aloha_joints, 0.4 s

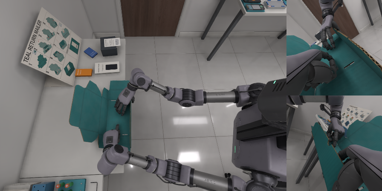R joints 63 -11 56 39 -93 -48, 688 -20 811, 0 23 -97, 35 91 21, 96, tips 14 -8 123, 26 105 124, 5 106 126, -16 106 122, -39 99 105. L joints 59 3 64 46 -98 -53, 689 167 798, 7 -16 -98, -38 91 -17, 0, tips 33 -78 94, 26 -110 121, 5 -40 64, -11 -37 59, -27 -36 55. Torso joints 199. Base. Camera 528 241 1667, 9 -39 -91, -95 -30 3
[1.024, 0.058, 1.108, 0.800, -1.717, -0.927, 0.00, 0.033, -0.078, 0.094, 0.026, -0.110, 0.121, 0.005, -0.040, 0.064, -0.011, -0.037, 0.059, -0.027, -0.036, 0.055, 1.094, -0.186, 0.974, 0.680, -1.628, -0.838, 1.00, 0.014, -0.008, 0.123, 0.026, 0.105, 0.124, 0.005, 0.106, 0.126, -0.016, 0.106, 0.122, -0.039, 0.099, 0.105, 0.199, 0.000, 0.000, 0.000]

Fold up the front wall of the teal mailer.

[1.010, 0.044, 1.110, 0.750, -1.739, -0.938, 0.00, 0.033, -0.078, 0.095, 0.024, -0.090, 0.126, 0.005, -0.040, 0.064, -0.011, -0.037, 0.059, -0.027, -0.036, 0.055, 1.061, -0.186, 0.979, 0.677, -1.614, -0.855, 1.00, 0.013, -0.007, 0.123, 0.026, 0.106, 0.124, 0.005, 0.107, 0.125, -0.016, 0.106, 0.122, -0.040, 0.102, 0.103, 0.198, 0.000, 0.000, 0.000]
